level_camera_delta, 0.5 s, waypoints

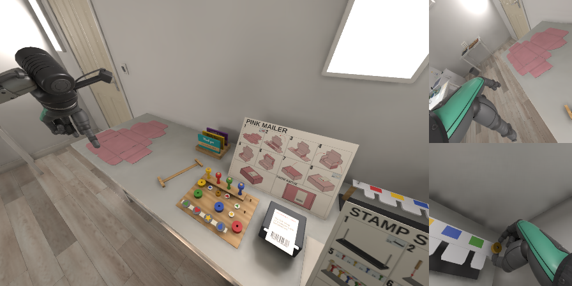R 772 438 219, 0 100 1, 67 -1 74, 18, tips 15 24 124, 15 70 125, 6 43 74, -10 40 66, -21 40 59. L -388 241 367, 0 100 1, 84 1 -55, 96, tips 15 12 123, 24 -106 124, 6 -107 125, -10 -40 66, -21 -39 59. Base. Head 9 31. Camera 569, -1 58 81, 100 1 0

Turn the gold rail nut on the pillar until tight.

R500500500500500500491t500504500i500492500m500500500r500500499l500500499 L500500500t501500500i500500500m499500500r500500500l500500500 B500500500 E500500
